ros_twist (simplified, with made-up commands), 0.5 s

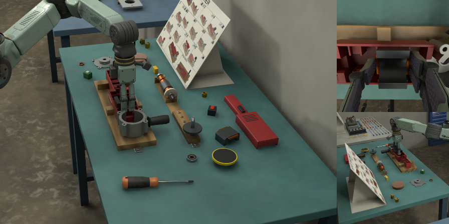R 649 -98 71, 0 0 -100, 9 -100 0, 57. Base. Camera 455 -1515 974, 19 81 -55, 98 -21 3

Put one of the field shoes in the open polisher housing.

twist: {linear: {x: -0.002, y: 0.001, z: -0.022}, angular: {x: 0.00, y: 0.00, z: 0.00}}
gripper: {position: 0.044}
cmd_vel: {linear: {x: 0.000, y: 0.000}, angular: {z: 0.000}}
